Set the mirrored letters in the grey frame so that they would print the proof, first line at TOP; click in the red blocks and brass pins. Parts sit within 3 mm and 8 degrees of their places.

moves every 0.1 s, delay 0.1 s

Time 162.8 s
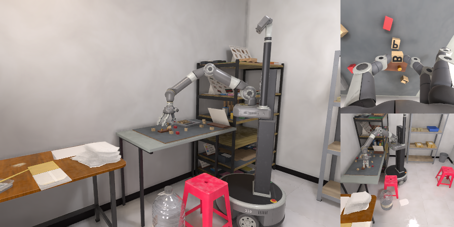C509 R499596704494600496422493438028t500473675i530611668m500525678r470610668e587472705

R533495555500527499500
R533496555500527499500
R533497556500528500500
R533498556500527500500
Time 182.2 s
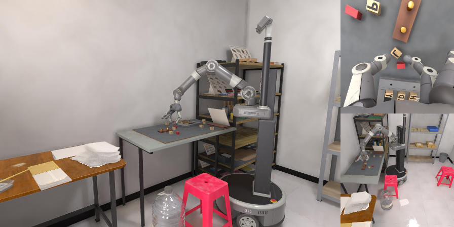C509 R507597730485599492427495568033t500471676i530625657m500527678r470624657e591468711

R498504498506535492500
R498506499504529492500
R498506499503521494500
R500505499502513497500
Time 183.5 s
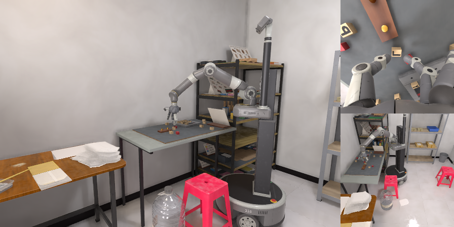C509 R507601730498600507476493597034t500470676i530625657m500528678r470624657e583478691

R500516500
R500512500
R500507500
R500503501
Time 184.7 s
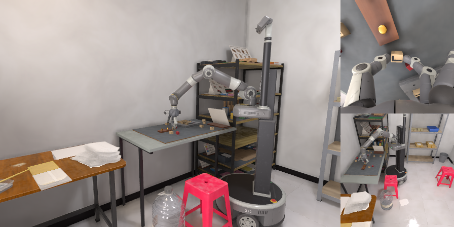C509 R507609730498600506476494597030t500472676i530625657m500525678r470624657e581482692

Rt500503499i500494505m500494498r500495504
Ri500493506r500493506
R500496500t500504499i500493506r500492506
R501491501i500492506r500492506
R505479505500498500500r500492506
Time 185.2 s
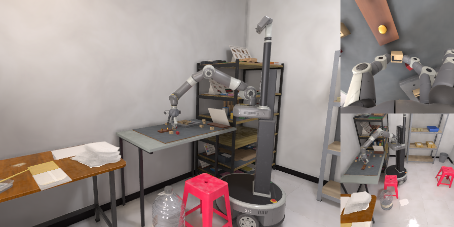C509 R507608730498600506476494597028t500472676i530619662m500524678r470618662e581481692

R512469511500495500500i500495504r500494504
R523470522500492500500i500495503r500496503
R534479532500488499500
R539487538500485499500i500498501r500499501
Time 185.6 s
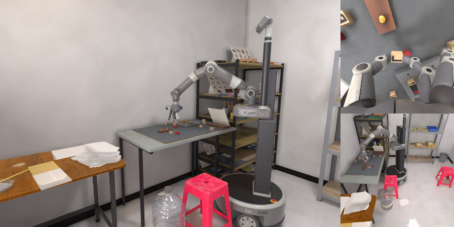C509 R512597735497600506469494595028t500472676i530612667m500524678r470610668e587472695

R541492540500485500500
R541496539500485500500
R540499538499485499500
R537503536499486499500
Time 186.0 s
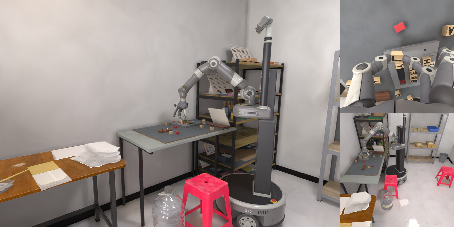C509 R533593754496600505446493584028t500472676i530610668m500524678r470609669e599460709

R532506532500488499500
R523509523500492499500
R514510514500495500500
R507509506
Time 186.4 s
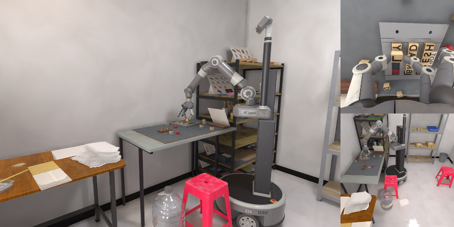C509 R544596766496600504433494574028t500472676i530610668m500524678r470609669e602459717

R502505501
R500502500
hold
hold
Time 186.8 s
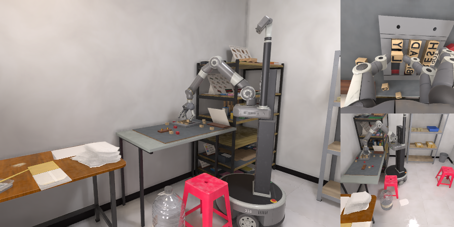C509 R546598767496600504432494573028t500472676i530610668m500524678r470609669e602460719

hold
R499505499
R499510499
R499512499
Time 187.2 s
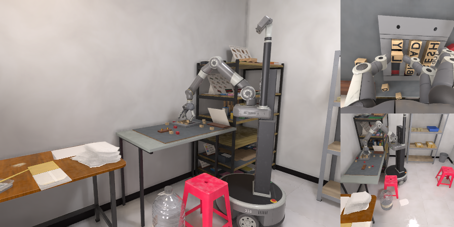C509 R546600767496600504432494573028t500472676i530610668m500524678r470609669e602460719

R499512499
R499510498
R499507498
hold
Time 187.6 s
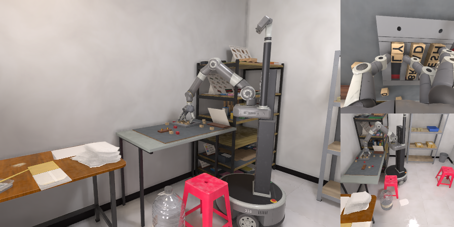C509 R545605767496600504432494573028t500472676i530610668m500524678r470609669e599463720

R500500500
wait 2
Rt500502500m500498500
Rt500499500m500499500
Rt500498500m500501500
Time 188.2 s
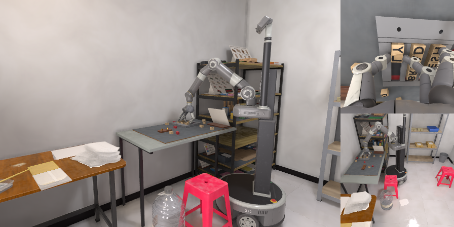C509 R545605767496600504432494573028t500472676i530610668m500524678r470609669e599463720

Rt500497500m500502500
hold
hold
R500498500t500501500i500503498m500502500r500504498
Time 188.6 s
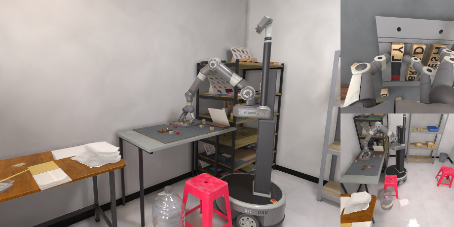C509 R545605767496600504432494573033t500470676i530610668m500526678r470609669e599463720

R500494500t500501500
R501483500i500508495r500507495
R501467500i500509493r500507494
R504453501500499500500i500509493r500507494
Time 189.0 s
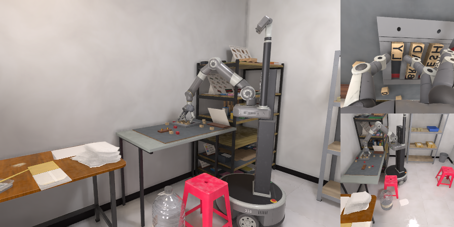C509 R545601767496600504432494573034t500470676i530614666m500528678r470614666e601461719

R509444503r500507494
R517442507500499500500t500499500r500506495
R525444511500498500500i500504496
R533450515500497499500
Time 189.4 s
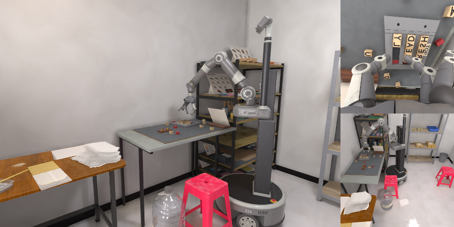C509 R550578768495600505431493572034t500470676i530622659m500528678r470622659e613449714

R539456519499497499500i500502498r500501499
R544462524499497499500i500505496
R547468528500496499500
R548475531500495499500i500503497
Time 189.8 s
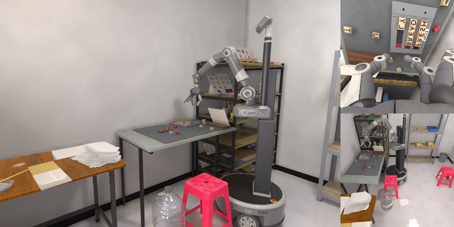C509 R566558776495600504428493569035t500469676i530622659m500528678r470624657e630440712

R548481536500494499500
R546489541499493499500
R542497545500493499500
R534509548500493499500
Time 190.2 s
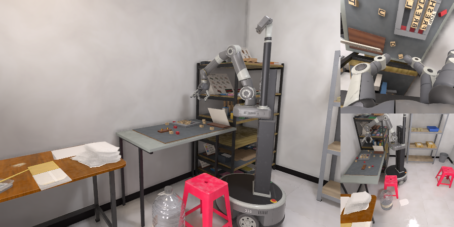C509 R587549792494600504422493562035t500469676i530625656m500528678r470625657e639437715

R523522549500492499500
R511536546500492500500
R501547538501494500500
R495555527501496500500e476528534
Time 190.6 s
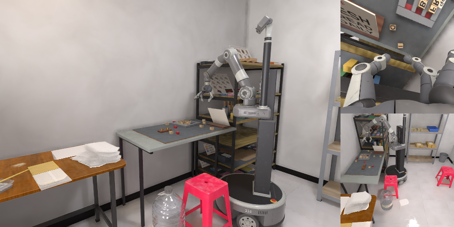C509 R598558813495600502415494552035t500469676i530625656m500528678r470625657e635444729

R491559518501497500500
R492558511
R495554505
R496544501502499501500
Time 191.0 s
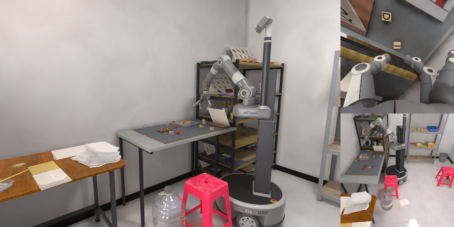C509 R596583822495600501412495548035t500469676i530625656m500528678r470625657e625457744

R497533499
R499522499
R499511499
R499504499
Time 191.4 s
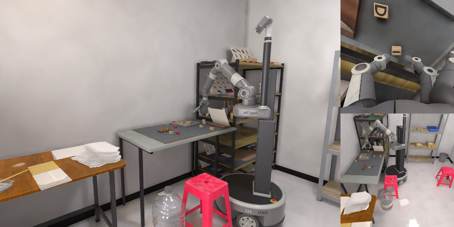C509 R595599823495600503412494547035t500469676i530625656m500528678r470625657e622464750

hold
hold
hold
R500506500t500498500m500503500
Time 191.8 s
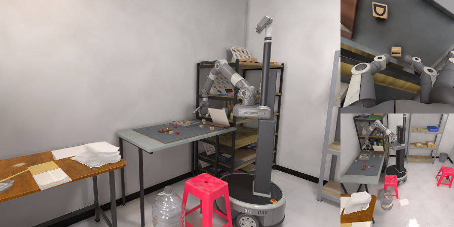C509 R595600822494600503412494547035t500469676i530625656m500528678r470625657e622465751

R500513500
R500517500500501500500t500498500
R500516500
R501512500500500500500
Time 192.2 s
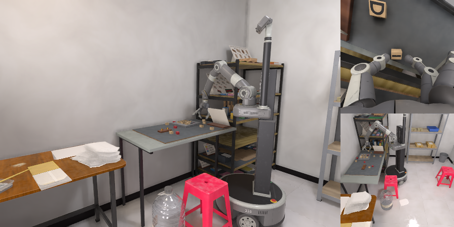C509 R595607822495600503412494548040t500468676i530625656m500531678r470625657e621468753

R500507500
hold
R500501500
hold
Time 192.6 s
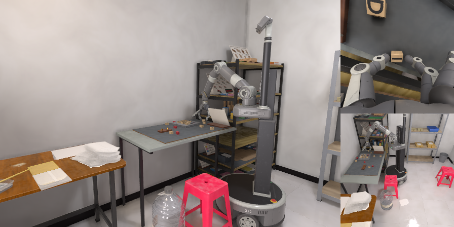C509 R595609822495600503412494547040t500467676i530625656m500531678r470625657e620469754

hold
Rt500505500m500495500
Rm500494500
Rt500505500m500494500
Rt500502500m500499500
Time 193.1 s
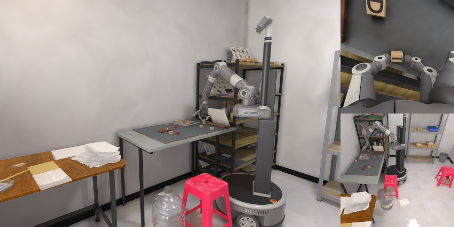C509 R595609822495600503412494547032t500471676i530625656m500526678r470625657e620469754

Rt500504499i500497503m500494498r500497502
Ri500493506r500493506
Ri500493506r500493506
R500496499i500494505r500493506
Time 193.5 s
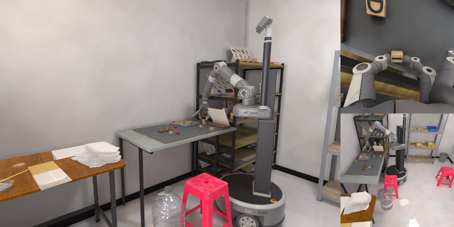C509 R595609822495600503412494547029t500472676i530621660m500524678r470620660e620469754

R499491498i500494505r500493506
R495480494500501500500i500494504
R489471487500503500500i500497502r500498501
R478472475500505500500i500499501m500496499r500502498
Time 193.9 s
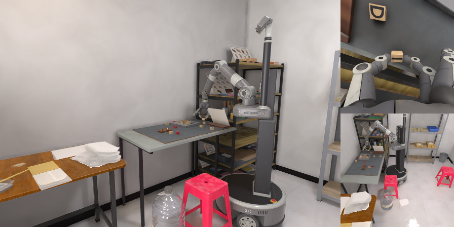C509 R594602821494600503413493549029t500472676i530613666m500524678r470614666e621466752

R469479465500506500500i500497502
R464487459500507499500i500497502r500505496
R463492458499508499500i500500499
R463496458499508500500i500499500
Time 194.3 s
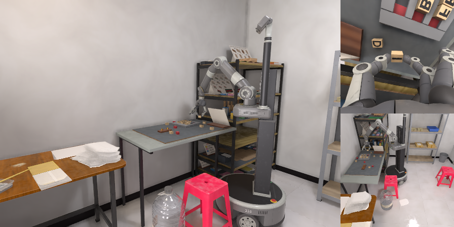C509 R580594805495600504418494557029t500472676i530611668m500524678r470611668e616458738

R463497458500508500500i500498501
R463499457500507500500e481499469
R463501457500507500500
R466504462500507500500
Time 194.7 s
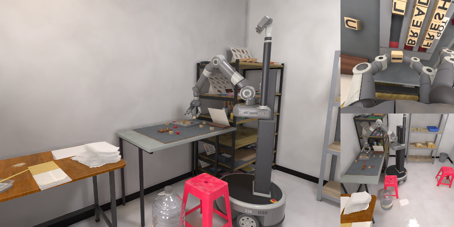C509 R563593786495600504426494567029t500472676i530609668m500524678r470611668e609457725

R471506467499506500500
R479509476499504500500
R487510485500502500500
R494508493
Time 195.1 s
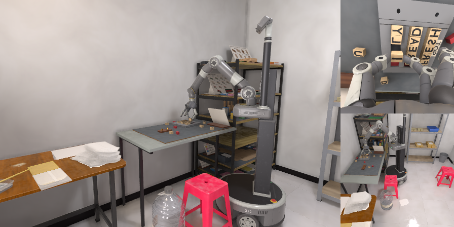C509 R552596773496600504432494573029t500472676i530609669m500524678r470611668e602459716

R498505498
R500502500
R501500500500501501500
hold
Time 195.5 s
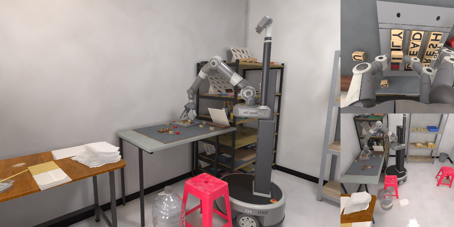C509 R551598772496600505432494573029t500472676i530609669m500524678r470611668e600460715

R500500500500500500500
R500501500
R500505499
R500509499500499500500
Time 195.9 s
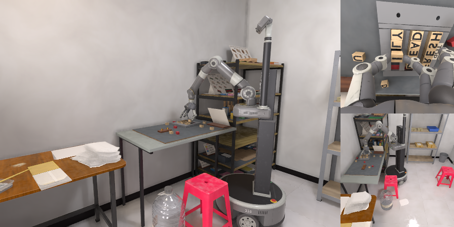C509 R551599772496600505432494573029t500472676i530609669m500524678r470611668e600460715

R500512500
R500512500
R499510498
R498506498
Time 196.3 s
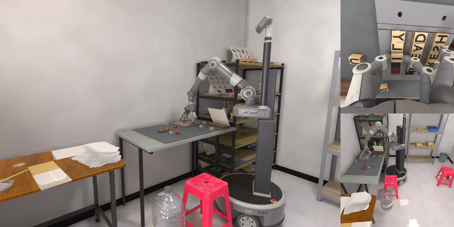C509 R551604772496600504432494573029t500472676i530609669m500524678r470611668e598463717

R499503499
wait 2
R500500500
Rm500497499r500504497
Rt500501500m500499500r500501499
Rt500499500m500501500r500501500
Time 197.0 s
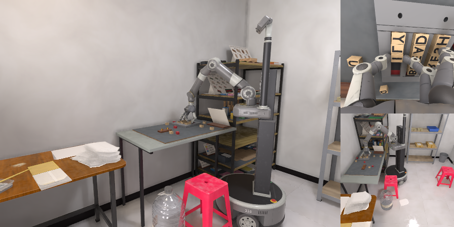C509 R550605771496600505432494573029t500472676i530609669m500524678r470611668e597464717

Rt500497500m500502500
Rm500502500r500502499
Rr500500501
R500499500r500498501
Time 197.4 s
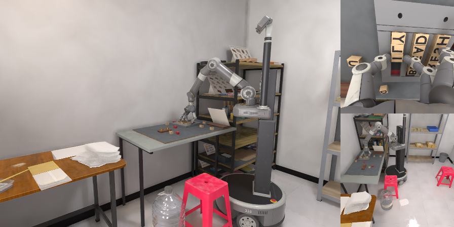C509 R550605771496600505432494573033t500470676i530609669m500526678r470611668e597464717

R500496500r500499500
R498491500500502500500i500504498m500501500r500505496
R486483502499511500500i500509494r500512492
R471478505499522501500i500511492m500501500r500510493
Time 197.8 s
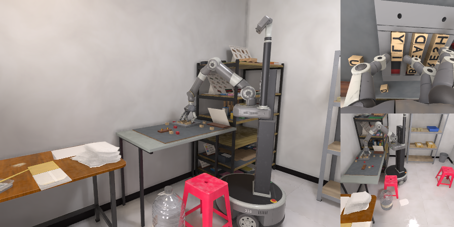C509 R550603771496600505433494574034t500470676i530610668m500527678r470605672e598463716

R456483507499533502500i500510492r500514489
R447491508499540503500i500507494r500509492
R442497508499543504500r500509493
R443499508500543505500i500502498r500509492
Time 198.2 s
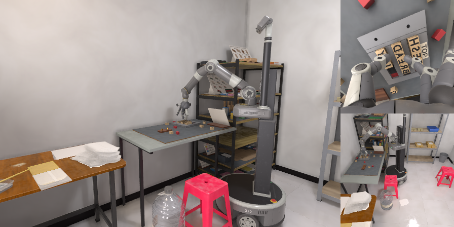C509 R532596774495600505474494596035t500470676i530622659m500528678r470617664e590470711

R444500508501542505500r500507494
R446501508502541504500i500501499
R452503507502536504500r500504496
R459504506502530504500r500502498
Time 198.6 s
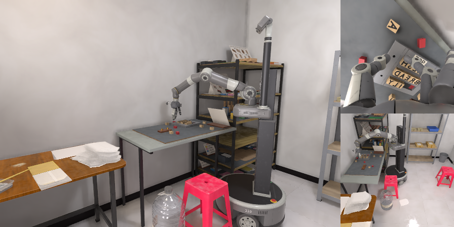C509 R507595778495599509539494592035t500470676i530624657m500528678r470622659e578491708

R466504506502525503500r500502498
R473508505502520503500r500503497
R482510504501513502500
R492507502500506501500
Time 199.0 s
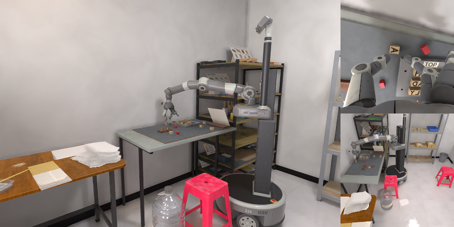C509 R492598780496599514572493569035t500470676i530624657m500528678r470622659e574510714

R498503502r500504496
hold
hold
R501506500t500497500m500503500
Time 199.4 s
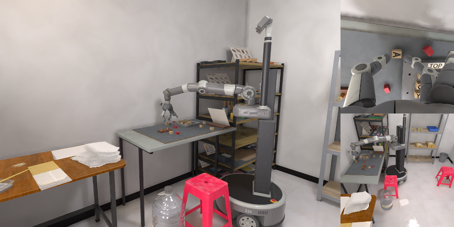C509 R490600780496599514575494565035t500470676i530624657m500528678r470622659e574515717

R501513500
R500516500501500501500t500498500
R500515500
R500512499
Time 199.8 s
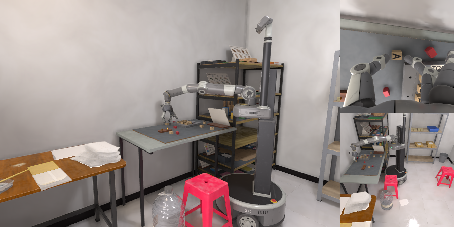C509 R490606780495599515575494565040t500467676i530624657m500531678r470622659e573517716

R500509500
R500504501
hold
hold
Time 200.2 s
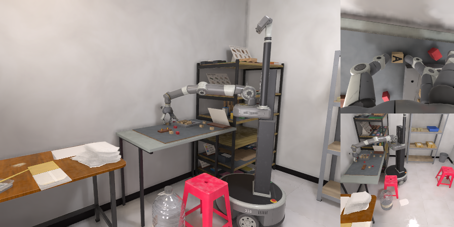C509 R490609780495599515575494565040t500467676i530624657m500531678r470622659e573518716

hold
Rt500504500m500496500r500503498
Rt500505500m500495500
Rt500505500m500495500
Rt500505500m500495500
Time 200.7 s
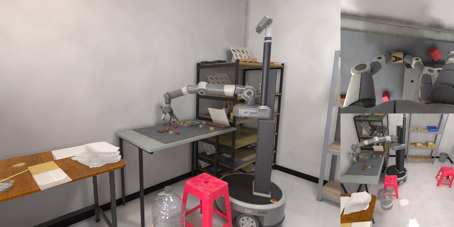C509 R490609781495599515575494565035t500470676i530624657m500528678r470623658e573518716

Rt500502499i500499501m500497499r500500501
Rt500503499i500494505m500495498r500494505
Rt500503499i500493506m500494498r500493506
R500496500i500492506m500495499
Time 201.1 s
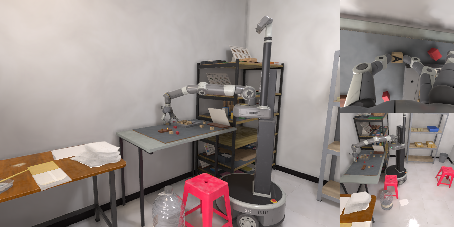C509 R490609781495599515575494565029t500473676i530623658m500525678r470624658e573518716

R502491500500499500500i500492506r500499500
R508479500500494500500t500504499i500492505
R516471499500489500500i500494504r500502498
R525474498500484500500e505455480
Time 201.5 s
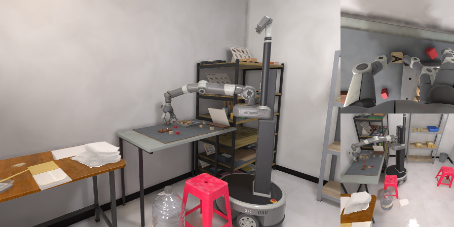C509 R491604781494599515573494568028t500473676i530613666m500524678r470612667e573512714

R531484498500479499500
R534489498500477499500
R541490498500473500500
R549492497500467500500
